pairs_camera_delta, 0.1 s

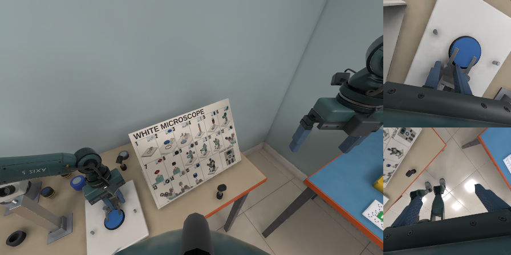R 305 45 372, -1 75 66, 100 2 -1, 110. L -267 271 562, 17 84 51, -74 45 -49, 27. Base. Camera 611, 0 -75 -66

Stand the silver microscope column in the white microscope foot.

R: position x=+0 y=+0 z=+0 | L: position x=-4 y=-18 z=-12 rotation rx=+0.0 ry=+0.3 rz=-0.4 grip=+3
